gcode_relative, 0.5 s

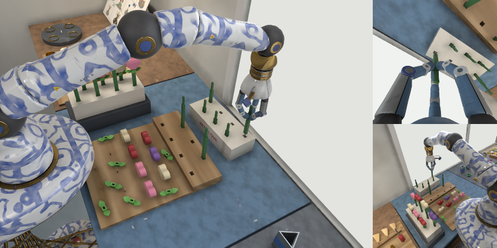R 677 -142 162, 0 0 -100, 1 100 0, 5, tips 0 -9 147, 9 5 147, -10 6 146. Base. Camera 131 -592 792, 40 58 -71, 84 -54 4

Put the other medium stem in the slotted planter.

G91 G1 X2.2 Y-0.5 Z-10.7 A-0.3 B1.6 C0.0 S0.0
M100 (index) -0.6 1.7 -0.4
